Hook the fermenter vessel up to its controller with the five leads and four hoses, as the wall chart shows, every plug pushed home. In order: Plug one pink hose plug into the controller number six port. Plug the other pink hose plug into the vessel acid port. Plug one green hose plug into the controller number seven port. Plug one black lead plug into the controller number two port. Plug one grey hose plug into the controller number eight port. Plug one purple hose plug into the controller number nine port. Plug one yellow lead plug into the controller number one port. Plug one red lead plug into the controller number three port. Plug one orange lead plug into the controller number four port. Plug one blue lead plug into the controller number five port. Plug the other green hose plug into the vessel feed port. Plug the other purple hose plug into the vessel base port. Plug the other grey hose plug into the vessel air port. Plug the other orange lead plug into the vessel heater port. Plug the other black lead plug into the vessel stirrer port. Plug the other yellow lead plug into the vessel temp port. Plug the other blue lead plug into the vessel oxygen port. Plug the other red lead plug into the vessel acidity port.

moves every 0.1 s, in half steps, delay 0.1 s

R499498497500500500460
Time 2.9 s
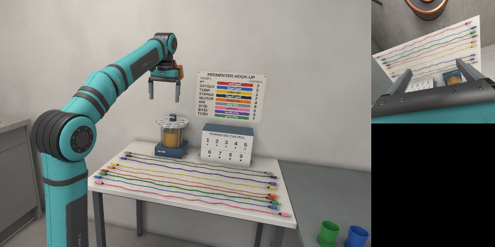C517 R478554503500600500406500533110

R507504494501504498460
R522514491502508496460
R546530482502518492460
R574548475503526488463
R594562469505534485500
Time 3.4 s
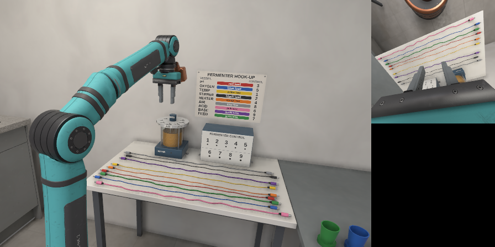C517 R483557502502600500408502539031

R608572465507538481500
R614576461506540478500
R616578460507540477500
R617578458505540476500
R617578458507540477500
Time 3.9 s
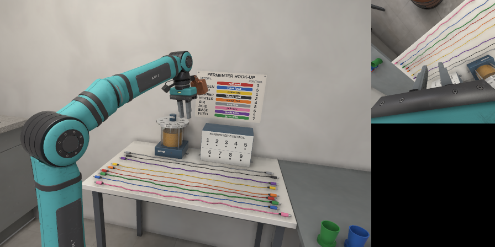C517 R505573495515599502422511562027

R617576458507540477500
R619576459507538477500
R619576459505538476500
R619576459505538476500
R616576460507538477500
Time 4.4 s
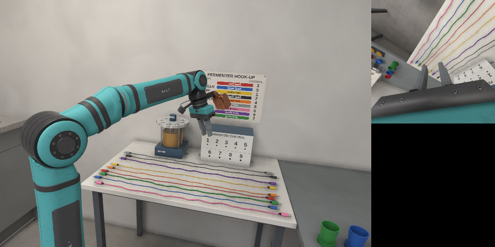C517 R529588487530595500444518581027

R617576458507536477500
R617574458508534477500
R617574458508534477500
R617574458508534477500
R618574456508534479500
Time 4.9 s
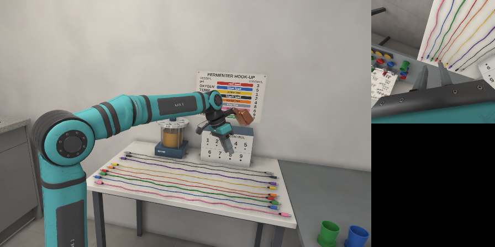C517 R553604479544590495469520593027

R618572456508534479500
R617574458510532478500
R617572458510532478500
R616572456512530479500
R615572457512530479500
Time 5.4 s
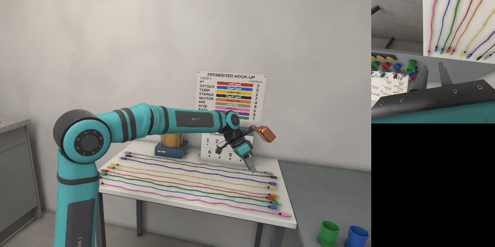C517 R577619470554584489494516599027

R615574457515530478500
R611578457514528480500
R606584459514526480500
R595590463512522484500
R578592471511518485500
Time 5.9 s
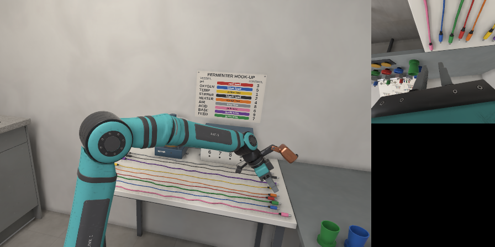C517 R600636462562577486515506599027

R557584478509512491500
R533568487505506494500
R515544492
R504522495
hold
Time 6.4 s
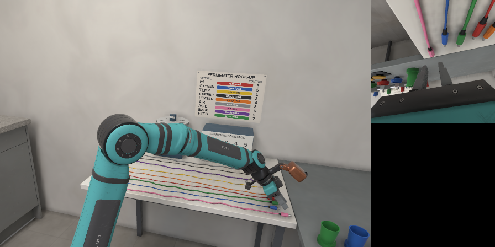C517 R609651458565574485522501598027

hold
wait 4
R496494500
hold
hold
R496496498
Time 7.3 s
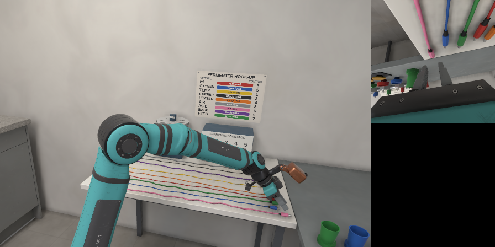C517 R609651458565574485522501598027

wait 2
R498510499
R498524499
R500540500
R500544500
R498540499
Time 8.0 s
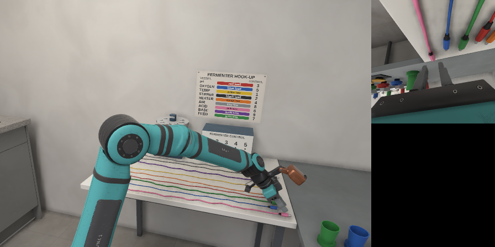C517 R609655458565574485522501598027

R498530499
R498518499
hold
hold
hold
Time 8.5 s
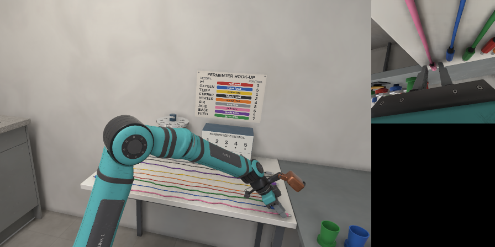C517 R609661458565574485522500598027

hold
R498496499500500500473
hold
hold
hold
R498488499
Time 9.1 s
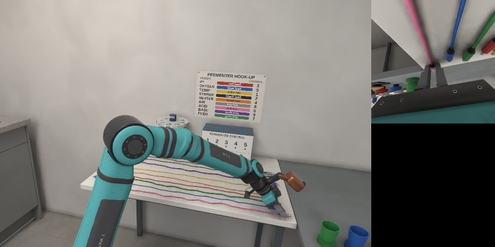C517 R609661458565574485522501598013

R497470501
R497438507499498497500
R497406516495494497500
R496384531489484495500
R494380550484474492500
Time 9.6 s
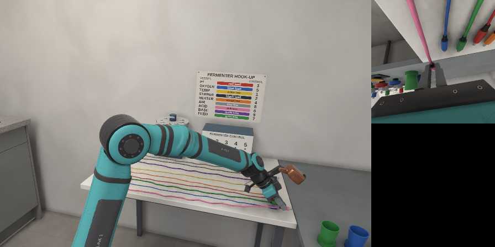C517 R609651460566574485520502598012

R491396566480466491500
R488418576477462489500
R486440580475460488500
R483458583474458485500
R480470584474458485500
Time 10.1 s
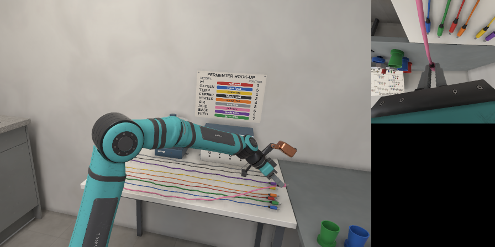C517 R608634474573567491497517598011

R475478586474458485500
R472482586474460485500
R467484588474458485500
R462486590476458484500
R456488592476458484500
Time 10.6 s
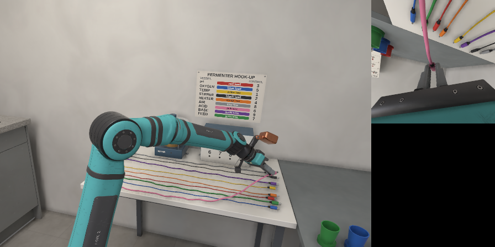C517 R603630492581558501472537589013

R452490592476458484500
R445494593476458484500
R439496595476458484500
R432500596476458484500
R425504597478458485500
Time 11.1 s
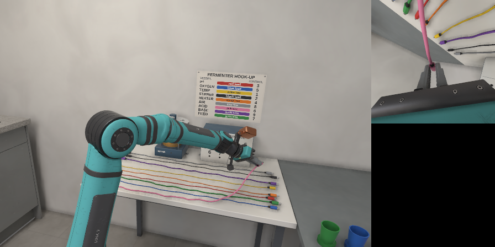C517 R593629511585551516454555570013

R419510597478456485500
R412514598477456487500
R402520600479456488500
R394528598481458489500
R387534595484460492500
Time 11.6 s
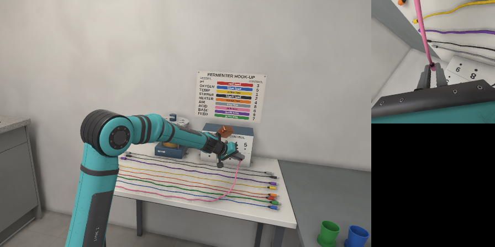C517 R576632531582546533443569544013

R382542590488464497500
R380548585490468502500
R383554584493474506500
R386560586496478509500
R400562590498482510500
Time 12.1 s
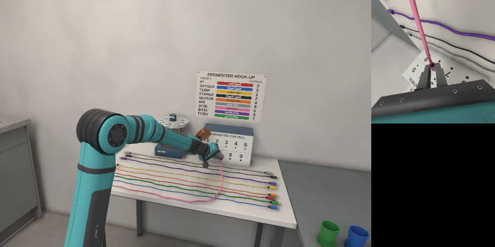C517 R553642549573549548436573524013

R418558594498486510500
R443548588498490508500
R468534573
R485520550
hold
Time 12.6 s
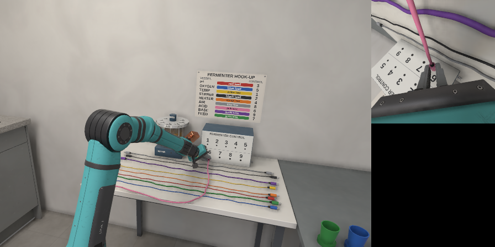C517 R540652567567553552430570518013

R499500511
R499498502
hold
hold
hold
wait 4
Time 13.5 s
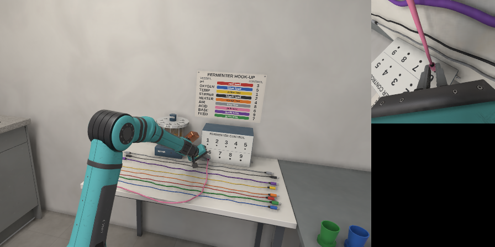C517 R540653569566553553430569518013

R502498505
R503498512
R504498520
R503496521
R503494521500500500500
R504494520
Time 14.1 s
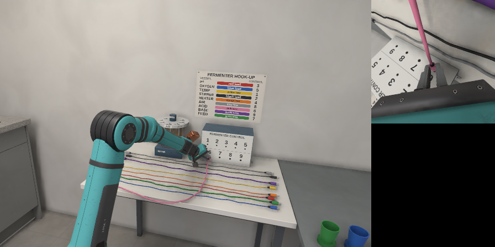C517 R541653572566553552430569518013

R505496522
R506496525
R507496528
R508496530
R509498528
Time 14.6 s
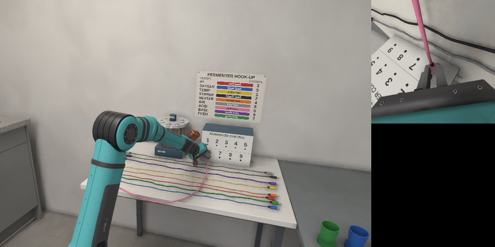C517 R541653574566555551430569517013

R507498523505496498500
hold
hold
hold
R504496506
R500496496503496499500
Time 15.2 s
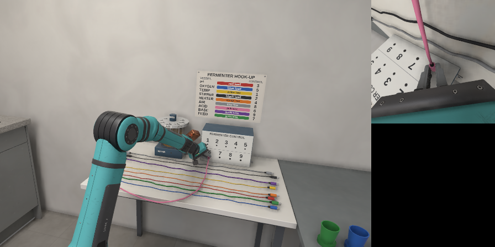C517 R541653575567555550430569518013

R499496493
R498496495503498499500
hold
hold
hold
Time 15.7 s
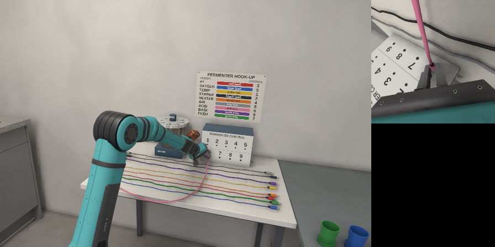C517 R541653575566554552430569518013

hold
R498496495500500500513
hold
hold
hold
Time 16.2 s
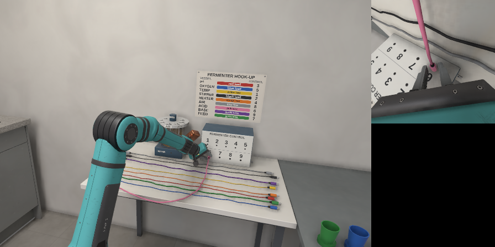C517 R541653575566554552430569518026

R491492496
R477480489
R455466474496498503500
R429456453493496506500
R407456434487492509500
